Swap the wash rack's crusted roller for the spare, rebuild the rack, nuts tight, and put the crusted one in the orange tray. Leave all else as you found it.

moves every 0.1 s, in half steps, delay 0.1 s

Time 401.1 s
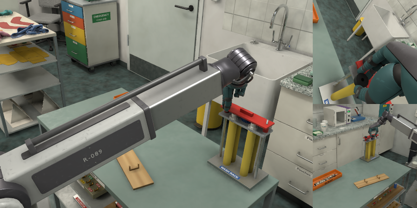C529 R566631480500600500520500598019t515530622i524564623m506564622r492529564l483531557e544586440

R600474448500492500500
R601480451498490500500
R594490457498488500500
R579498466500486500500
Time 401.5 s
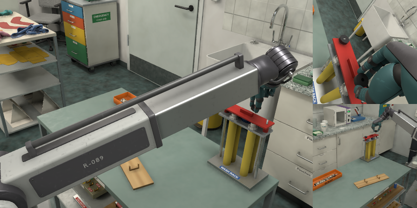C529 R587627469499600500512500599019t515530622i524564623m506564622r492529564l483531557e565581432

R548506480
R518512492
hold
R500504500
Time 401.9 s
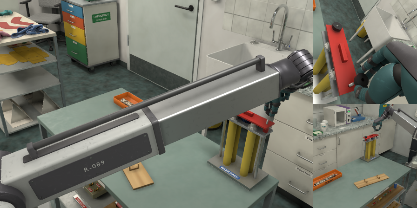C529 R593628467499600500509500600019t515530622i524564623m506564622r492529564l483531557e572583430

hold
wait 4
R500504500500498500500
R500508500500496500500
R500514500500496500500
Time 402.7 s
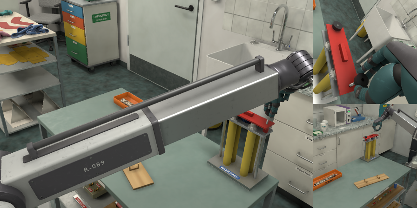C529 R593629467500600500507500600019t515530622i524564623m506564622r492529564l483531557e572584430

R500516500500496498500
R500514500500496498500
R500508500500496500500
hold
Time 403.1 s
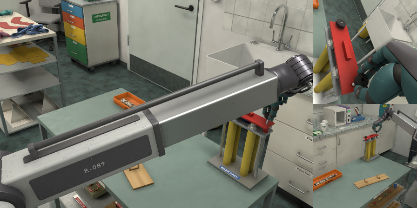C529 R592632467500600500505500600019t515530622i524564623m506564622r492529564l483531557e572586430

hold
R500500498i498489497
hold
hold
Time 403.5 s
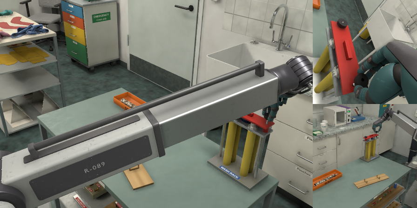C529 R592632467500600500504500600019t515530622i524564623m506564622r492529564l483531557e572586430

hold
R502502498
R502506498
R500510498
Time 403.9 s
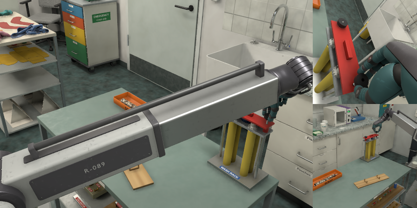C529 R592633467500600500504500600019t515530622i524564623m506564622r492529564l483531557e572587430

R500510498
R500510500
R500510500
R500510498
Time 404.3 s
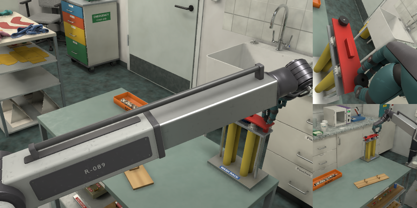C529 R592635467500600500504500600019t515530622i524564623m506564622r492529564l483531557e572589430

R502510498
R502508498
R500500498
hold
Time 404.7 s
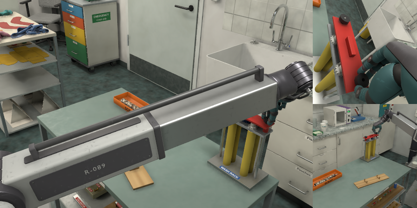C529 R592636467500600500504500600019t514530622i524564623m506564622r492529564l483531557e572590430

hold
Rt504515495m501495498
hold
hold
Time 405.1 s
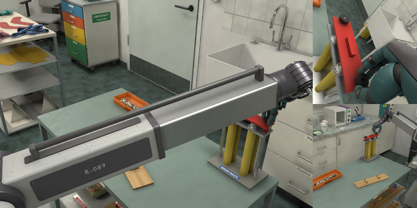C529 R592636467500600500504500600019t515530622i524564623m506564622r492529564l483531557e572590430

hold
hold
hold
hold
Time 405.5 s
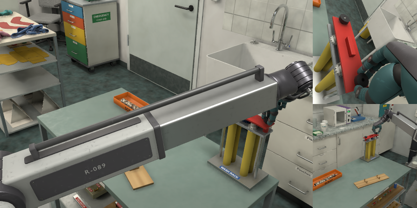C529 R593636467500600500504500600019t515530622i524564623m507564622r492529564l483531557e572590430

hold
hold
hold
hold
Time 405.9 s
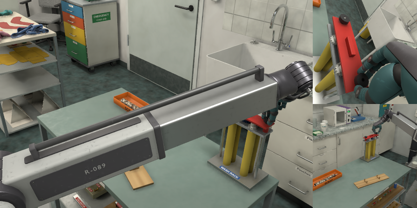C529 R593636467500600500504500600019t515530622i524564623m507564622r492529564l483531557e572590430

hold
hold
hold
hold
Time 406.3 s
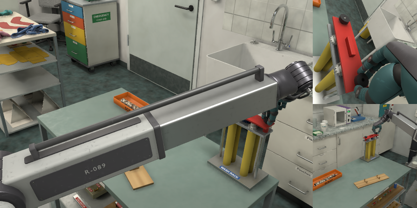C529 R593636467500600500504500600019t515530622i524564623m507564622r492529564l483531557e572590430

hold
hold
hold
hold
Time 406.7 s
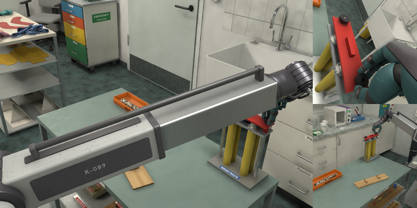C529 R593636467500600500504500600019t515530622i524564623m507564622r492529564l483531557e572590430

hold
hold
R500502500502508500500
R500502500502544500500
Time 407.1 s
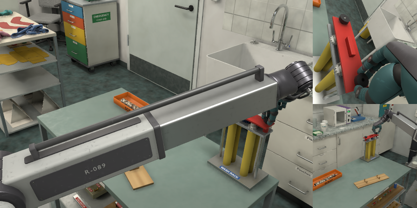C529 R593636467500600501506499600019t515530622i525564623m507564622r492529564l483531557e572590430

R500502498500580500500
R500502500500598500500
R500502500500602500500
R500502500502600500500t505515495
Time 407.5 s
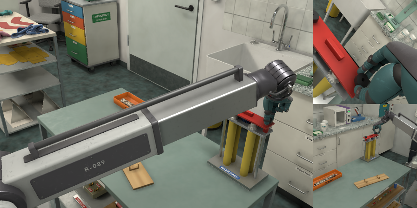C529 R592636467499600500572501569019t515530622i525564623m507565622r492529564l483531557e556590433

R500500500500600498500
R500500500500602498500
R500502502500602500500
R500502502500602500500
